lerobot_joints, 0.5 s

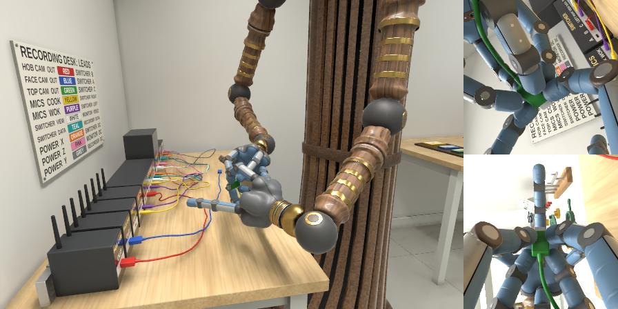R joints -87 -34 20 103 -88 -36 -24, 484 26 169, 85 51 -16, -47 57 -68, 22, tips 0 -20 179, 22 -1 180, 0 22 179, -22 0 179. L joints -4 2 14 67 90 -100 -103, 507 26 165, 1 -100 7, -14 -7 -99, 16, tips 0 17 162, 124 0 174, 0 -18 162, -123 0 175. Torso joints 601. Base. Camera 924 606 436, -57 -78 -25, -80 60 -3
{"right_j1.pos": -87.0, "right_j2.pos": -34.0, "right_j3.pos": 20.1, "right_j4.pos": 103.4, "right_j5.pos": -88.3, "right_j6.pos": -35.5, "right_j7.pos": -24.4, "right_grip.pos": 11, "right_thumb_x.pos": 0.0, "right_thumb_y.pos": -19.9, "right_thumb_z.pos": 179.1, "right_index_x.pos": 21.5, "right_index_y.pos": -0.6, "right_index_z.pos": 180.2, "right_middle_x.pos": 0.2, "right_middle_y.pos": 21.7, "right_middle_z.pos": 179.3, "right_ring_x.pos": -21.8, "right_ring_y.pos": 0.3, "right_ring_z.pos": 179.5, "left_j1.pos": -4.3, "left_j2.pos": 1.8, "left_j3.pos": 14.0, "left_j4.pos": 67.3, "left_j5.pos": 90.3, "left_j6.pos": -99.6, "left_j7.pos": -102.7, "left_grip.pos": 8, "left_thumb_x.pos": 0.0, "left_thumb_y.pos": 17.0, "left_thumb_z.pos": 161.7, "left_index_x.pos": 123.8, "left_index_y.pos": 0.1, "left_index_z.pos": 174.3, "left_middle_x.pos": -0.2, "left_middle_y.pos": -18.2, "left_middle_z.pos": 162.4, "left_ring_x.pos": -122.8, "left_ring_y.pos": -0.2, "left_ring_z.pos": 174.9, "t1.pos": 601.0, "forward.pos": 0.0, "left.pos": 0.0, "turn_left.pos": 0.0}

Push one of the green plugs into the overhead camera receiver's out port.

{"right_j1.pos": -87.8, "right_j2.pos": -34.6, "right_j3.pos": 20.5, "right_j4.pos": 103.5, "right_j5.pos": -88.4, "right_j6.pos": -35.9, "right_j7.pos": -23.6, "right_grip.pos": 3, "right_thumb_x.pos": 0.0, "right_thumb_y.pos": -15.7, "right_thumb_z.pos": 176.9, "right_index_x.pos": 12.8, "right_index_y.pos": -0.1, "right_index_z.pos": 175.9, "right_middle_x.pos": -0.2, "right_middle_y.pos": 10.8, "right_middle_z.pos": 176.1, "right_ring_x.pos": -11.4, "right_ring_y.pos": 0.0, "right_ring_z.pos": 175.4, "left_j1.pos": -4.3, "left_j2.pos": 1.9, "left_j3.pos": 13.9, "left_j4.pos": 67.1, "left_j5.pos": 90.4, "left_j6.pos": -99.5, "left_j7.pos": -102.8, "left_grip.pos": 0, "left_thumb_x.pos": 0.0, "left_thumb_y.pos": 11.9, "left_thumb_z.pos": 158.5, "left_index_x.pos": 128.8, "left_index_y.pos": 0.1, "left_index_z.pos": 170.5, "left_middle_x.pos": 0.5, "left_middle_y.pos": -8.2, "left_middle_z.pos": 156.4, "left_ring_x.pos": -128.8, "left_ring_y.pos": -0.2, "left_ring_z.pos": 170.5, "t1.pos": 601.4, "forward.pos": 0.0, "left.pos": 0.0, "turn_left.pos": 0.0}
